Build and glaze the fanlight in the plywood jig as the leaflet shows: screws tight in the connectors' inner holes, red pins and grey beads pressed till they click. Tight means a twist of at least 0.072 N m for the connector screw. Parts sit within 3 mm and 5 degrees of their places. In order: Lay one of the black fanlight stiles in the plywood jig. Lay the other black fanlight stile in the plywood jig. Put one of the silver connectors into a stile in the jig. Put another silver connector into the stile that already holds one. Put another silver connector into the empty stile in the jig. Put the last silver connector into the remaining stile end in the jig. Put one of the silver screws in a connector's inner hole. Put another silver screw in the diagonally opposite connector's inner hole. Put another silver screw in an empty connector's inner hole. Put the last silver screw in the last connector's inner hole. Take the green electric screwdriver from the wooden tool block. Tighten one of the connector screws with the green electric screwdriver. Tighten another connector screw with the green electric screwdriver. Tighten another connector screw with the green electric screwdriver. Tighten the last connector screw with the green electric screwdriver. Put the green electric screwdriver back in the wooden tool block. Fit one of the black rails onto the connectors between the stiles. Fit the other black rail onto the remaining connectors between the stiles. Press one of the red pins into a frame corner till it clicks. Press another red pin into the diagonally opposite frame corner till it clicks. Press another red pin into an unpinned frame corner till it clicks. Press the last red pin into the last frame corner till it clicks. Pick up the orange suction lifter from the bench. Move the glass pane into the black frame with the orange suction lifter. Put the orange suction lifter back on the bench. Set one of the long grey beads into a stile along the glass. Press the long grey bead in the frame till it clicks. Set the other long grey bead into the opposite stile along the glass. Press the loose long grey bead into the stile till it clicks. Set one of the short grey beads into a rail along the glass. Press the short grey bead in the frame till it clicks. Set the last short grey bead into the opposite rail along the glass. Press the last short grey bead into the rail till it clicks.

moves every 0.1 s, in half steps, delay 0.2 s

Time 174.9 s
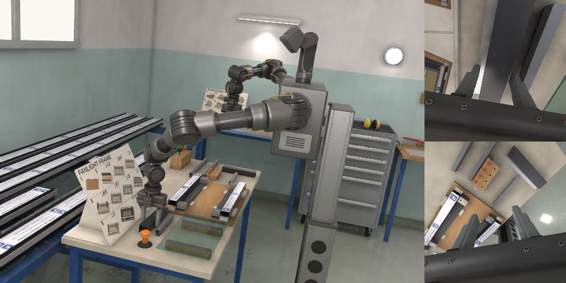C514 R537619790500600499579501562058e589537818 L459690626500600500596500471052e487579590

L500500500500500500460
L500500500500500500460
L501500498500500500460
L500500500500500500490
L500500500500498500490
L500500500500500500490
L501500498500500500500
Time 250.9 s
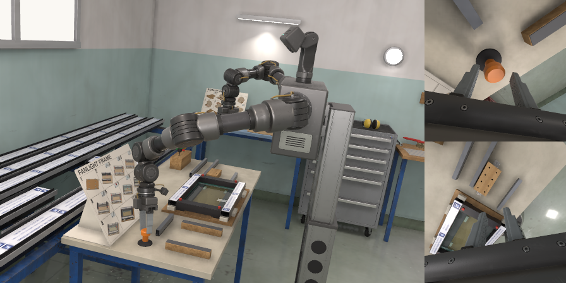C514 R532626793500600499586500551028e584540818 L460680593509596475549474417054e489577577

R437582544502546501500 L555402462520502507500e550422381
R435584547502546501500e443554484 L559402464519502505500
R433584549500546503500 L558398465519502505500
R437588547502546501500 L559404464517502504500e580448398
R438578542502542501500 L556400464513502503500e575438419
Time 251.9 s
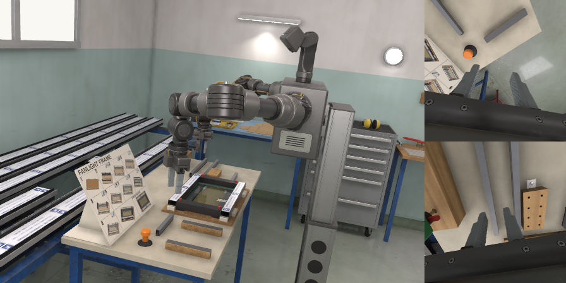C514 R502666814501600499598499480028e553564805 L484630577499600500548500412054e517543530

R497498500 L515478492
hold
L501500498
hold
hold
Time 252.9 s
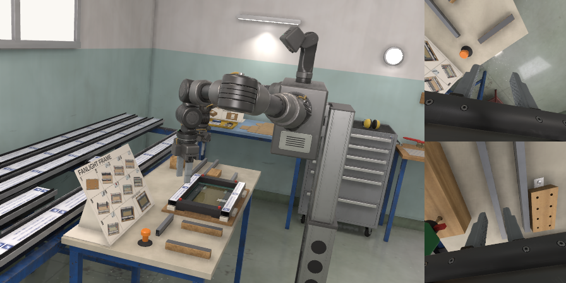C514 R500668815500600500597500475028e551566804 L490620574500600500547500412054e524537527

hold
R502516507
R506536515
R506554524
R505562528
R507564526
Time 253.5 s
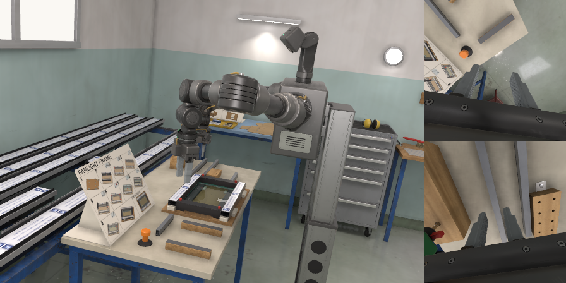C514 R500673817500600500597500475028e550569803 L490620574500600500547500412054e524537527

R506558521
R504546514
R500532506
R502518501
hold
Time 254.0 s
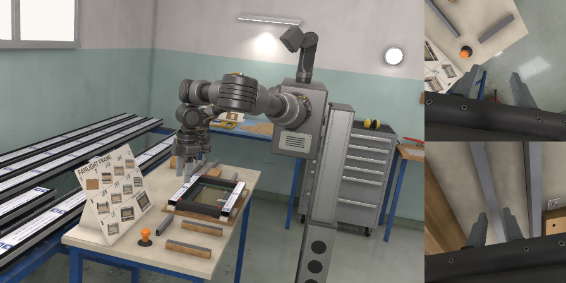C514 R501687823500600500597500475028e547581798 L490620574500600500547500412054e524537527

hold
R499498502499500502471
hold
R500500500500500500500
hold
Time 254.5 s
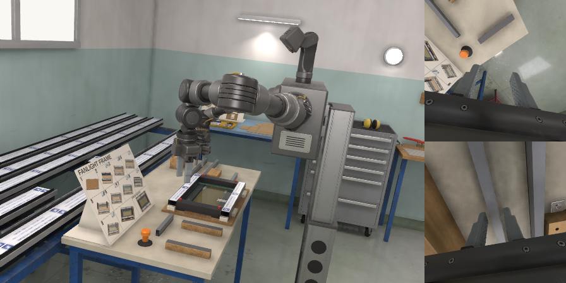C514 R501688823500600499597500475028e547583797 L490620574500600500547500412054e524537527

hold
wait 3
R500478497
R501454490
R498442465
R499446436500500500500
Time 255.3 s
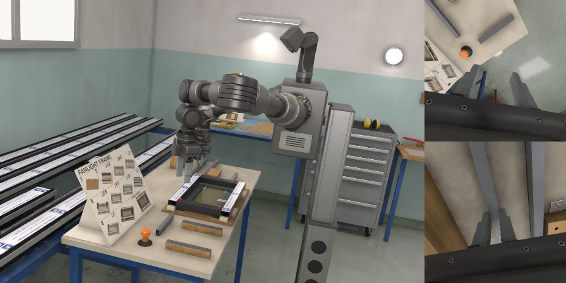C514 R501687822500600500597500475015e547582798 L490620574500600500547500412054e524537527

R496444411
R495442394e507452514
R494454383e496464502
R495468378e482478490
R495482376
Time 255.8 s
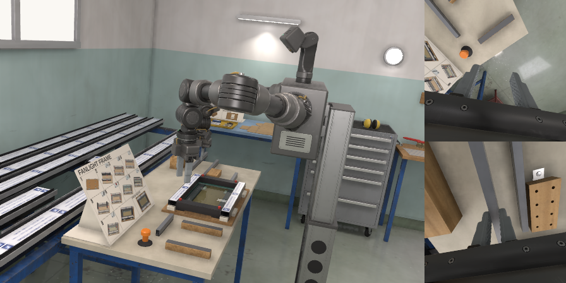C514 R501673806499600500597501475015e552569804 L490620574500600500547500412054e524537527

R494490373
R496496374
R494496373
R493494374e446502449
R496496377
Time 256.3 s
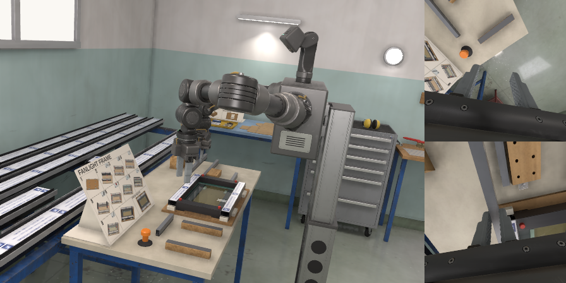C514 R500668774500600500597500475015e545567799 L490620574500600500547500412054e523537527

R496496395
R497496417
R498498428
R498500428
R496500408
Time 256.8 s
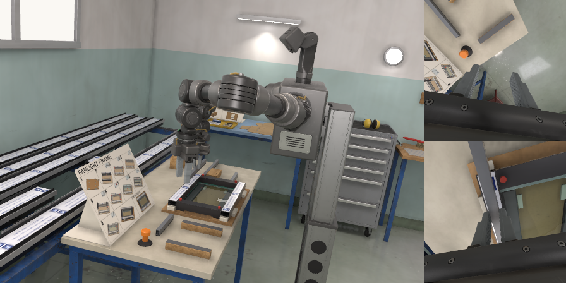C514 R498667746500600500597500475015e533569787 L490620574500600500547500412054e524537527

R495500391
R495504394e456510422
R495510412e467510433
R499520445e480516452
R500528472
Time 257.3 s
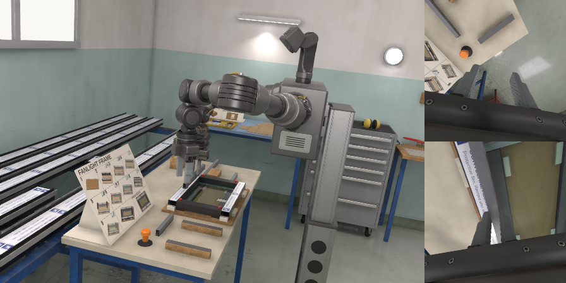C514 R497668723500600500597500475015e523572771 L490620574500600500547500412054e524537527

R499522492
hold
hold
hold
R501500498
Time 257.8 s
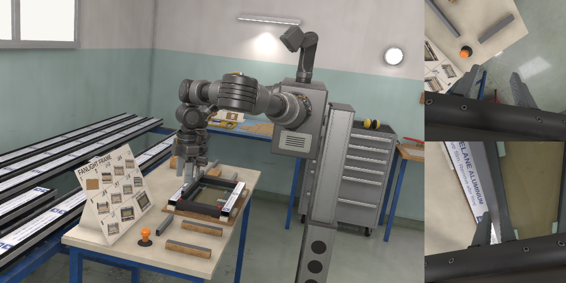C514 R497672715500600500597500475015e521575764 L490620574500600500547500412054e524537527

R501504498503500500500
R500508497506500500500
R500510497506500500500
R498510499
R498510499
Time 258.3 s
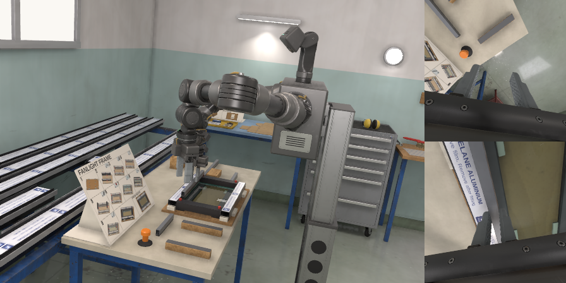C514 R497673715500600502597500475015e520576762 L490620574500600500547500412054e524537527

R497506497
R498502496
R497498495
R498498493
hold
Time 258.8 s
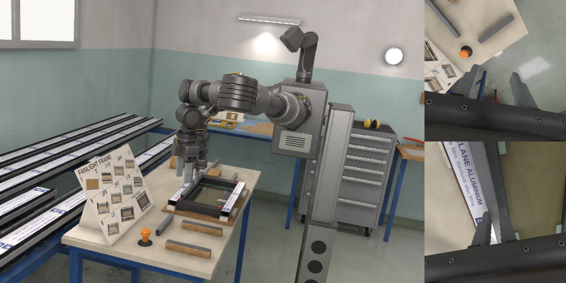C514 R497675714500600503597501475015e520577760 L490620574500600500547500412054e524537527

R500500494
R500500500
hold
hold
hold
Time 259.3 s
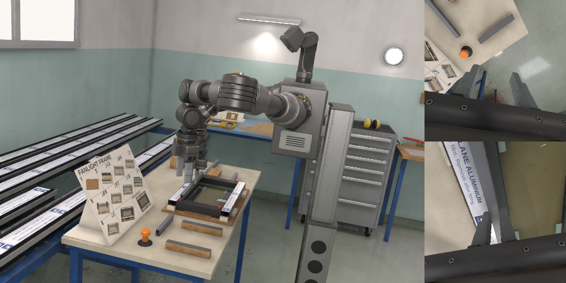C514 R496675713500600503597501475015e519577759 L490620574500600500547500412054e523537527

hold
hold
R500500500498500499500
R502502501496502499500
R500504503
R500506503496500502500
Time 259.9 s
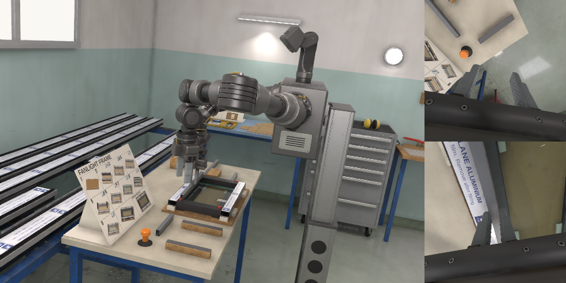C514 R496675714500600503597500475015e520577759 L490620574500600500547500412054e524537527

R499508502497500500500
R499510502
R499512502
R500512500
R500512500
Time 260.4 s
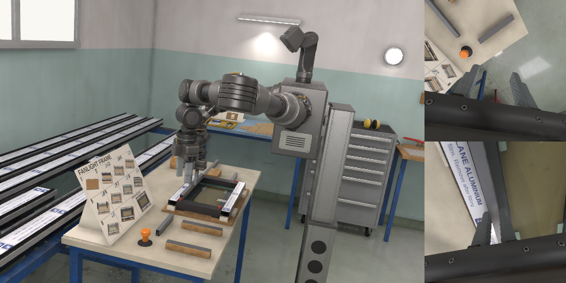C514 R496677714501600500597499474015e521579761 L490620574500600500547500412054e524537527

R500510500
R500510500
R500506500
hold
hold
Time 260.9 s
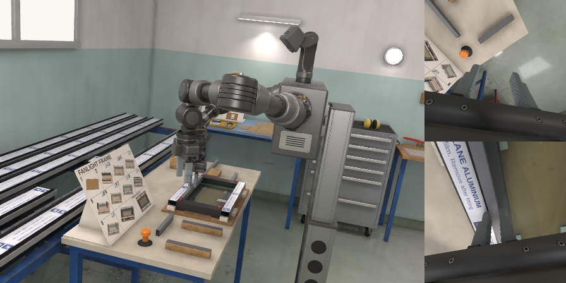C514 R496680714501600500597499474015e521581760 L490620574500600500547500412054e524537527

R500500500500500500510
R500500500500500500507
hold
hold
hold
R500494500
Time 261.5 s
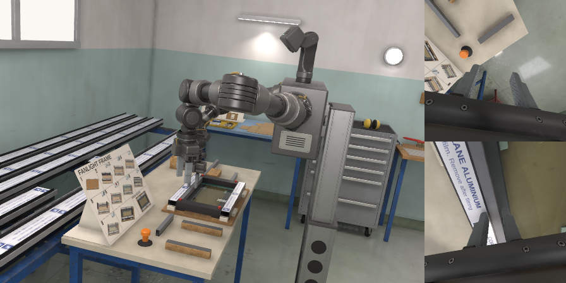C514 R496681714501600500597499474022e521581760 L490620574500600500547500412054e523537527

R500486500500500500478
R502486501
R504492501
R504498501
hold
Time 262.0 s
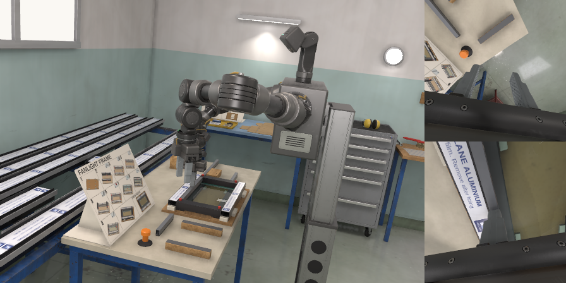C514 R496679714501600500597499474000e521580761 L490620574500600500547500412054e523537527

R502506501
R500510500
R500514500
R500516500
R503516500
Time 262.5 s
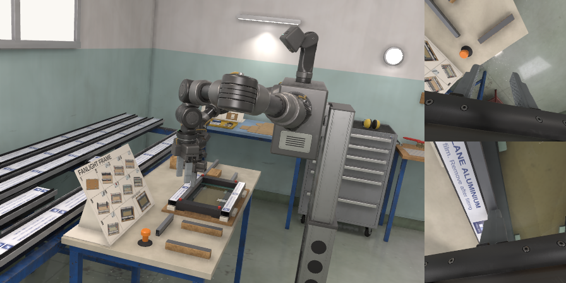C514 R496680714501600500597499474000e521581761 L490620574500600500547500412054e523537527

R503520500
R503522500
hold
hold
R502490504
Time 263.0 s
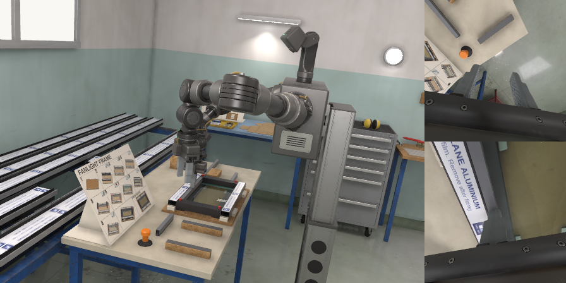C514 R496681714500600500597500474000e521582761 L490620574500600500547500412054e523537527

R502464510498500499528
R506456534
R514470561e519470558
R523484595e534474578
R524490614
R525492626
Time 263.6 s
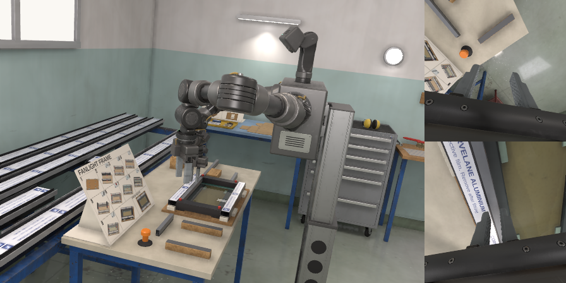C514 R498675720500600500597500474025e523577768 L489620574500600500547500412054e524537527

R528494625
R527492624
R528492622e568480575
R528492622e570478569
R528492625e568478562
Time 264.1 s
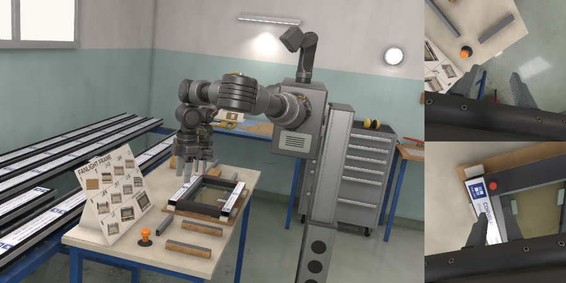C514 R504672751500600499597499474028e538572791 L490620574500600500547500412054e524537527

R527494627e567480556
R527492624
R527492624
R525492623
R526494616
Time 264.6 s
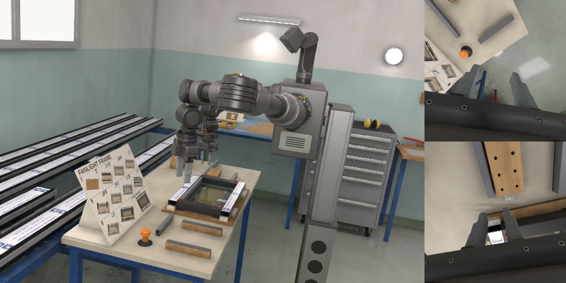C514 R511671782501600499597499474028e555567807 L490620574500600500547500412054e524538527

R523494603
R519496581
R512496557502498501500e516492508
R506498531e507494504
Re500494500
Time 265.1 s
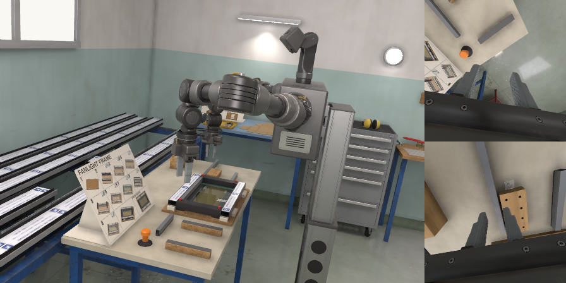C514 R517669810500600499597499474028e567566814 L490620574500600500547500412054e524537527

hold
hold
hold
hold
R504516508
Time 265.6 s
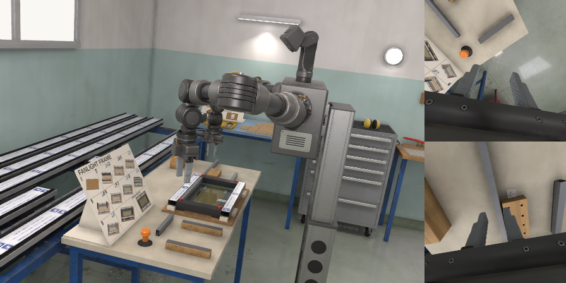C514 R517669814500600500597500475028e568564814 L490620574500600500547500412054e523537527

R506534518
R509552526
R508558530
R508562528
R506558521500500500500
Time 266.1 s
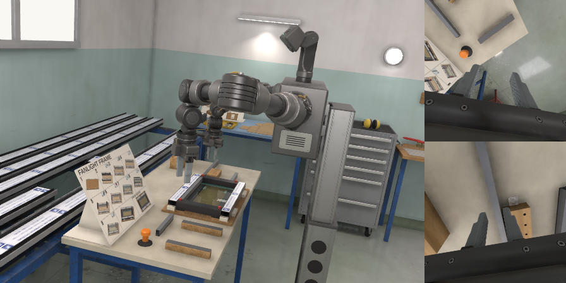C514 R518676817500600500597500475028e567568813 L490620574500600500547500412054e523537527

R504546511
R503532503
R500516500
R500506500
hold
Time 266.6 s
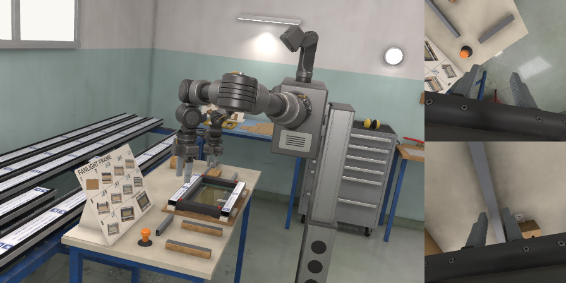C514 R520688821501600499597499475028e564577810 L490620574500600500547500412054e523537527

R500500500500500500472
hold
hold
hold
hold
hold
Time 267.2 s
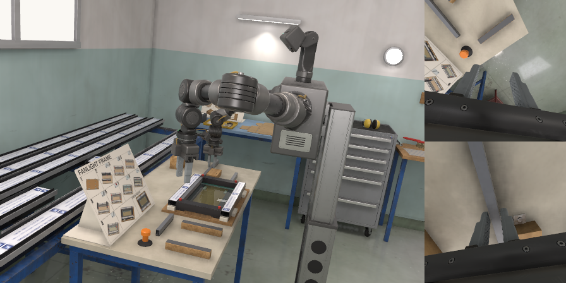C514 R519688821500600499597499475016e564577810 L490620574500600500547500412054e523537527

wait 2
R500472500
R501444498
R503426487
R507424467500500500500
R511436437e523458516
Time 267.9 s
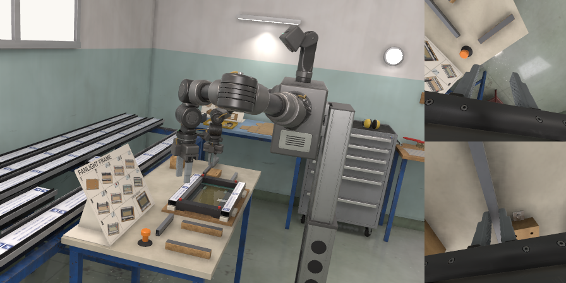C514 R519683821500600500597500475015e566574812 L490620574500600500547500412054e523537527

R515450411e517468511
R517466405e506480505
R514476412
R512488424
R512496429
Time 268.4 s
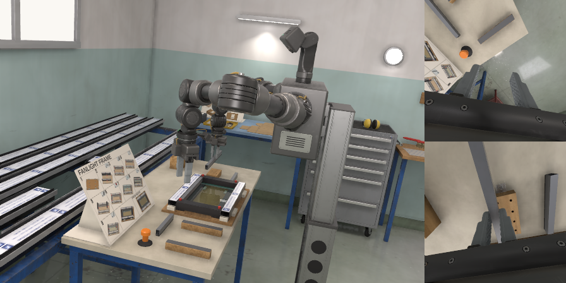C514 R522669805500600500597500475015e572564816 L490620574500600500547500412054e524537527

R515500416
R518500395
R520500376e450508476
R521500372e438508469
R521498372
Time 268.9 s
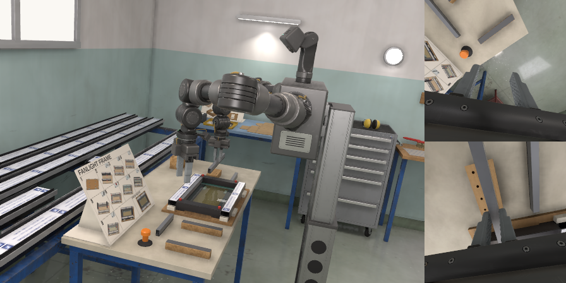C514 R526667783500600500597500475015e568565814 L490620574500600500547500412054e524537527

R522500375
R522500375
R522500375
R522498375e405520408
R522498375e404516394
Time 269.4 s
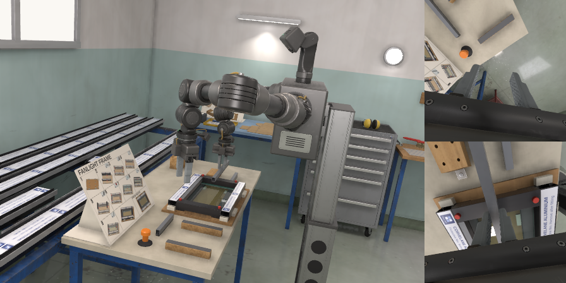C514 R532667751500600500597500475015e549570802 L490620574500600500547500412054e524537527

R519500380
R517500392e423508386
R514498415e439490399
R513498435e456490419
R513504441e468504429
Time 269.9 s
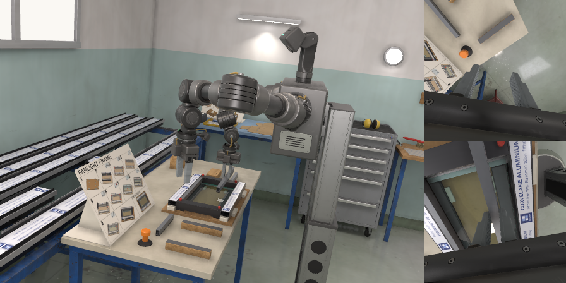C514 R537667721500600500597500475015e527574775 L490620574500600500547500412054e523537527

R512512439
R507522451
R504528470
R503522487
hold
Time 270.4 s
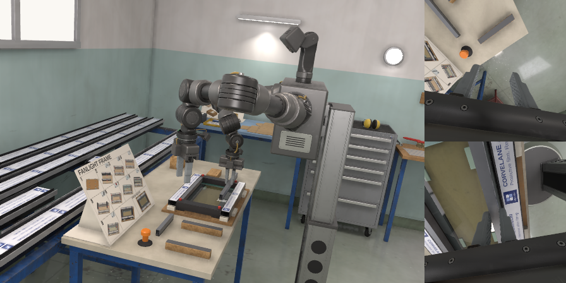C514 R539670705500600500597500475015e518576756 L490620574500600500547500412054e524537527

hold
hold
hold
R500502500503500500500
R499506502506500500500
